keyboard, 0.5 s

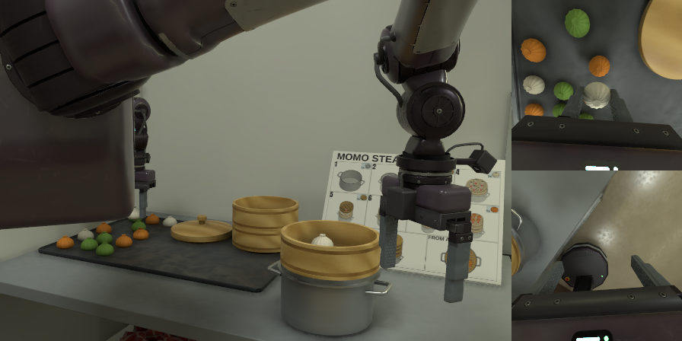R 211 218 573, 0 100 0, 38 0 -93, 110. L -332 312 1257, 0 100 1, 97 0 -25, 41. Base. Camera 400, 0 15 99, 100 -1 0

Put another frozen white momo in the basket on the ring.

L> d82 s88 e3 x10
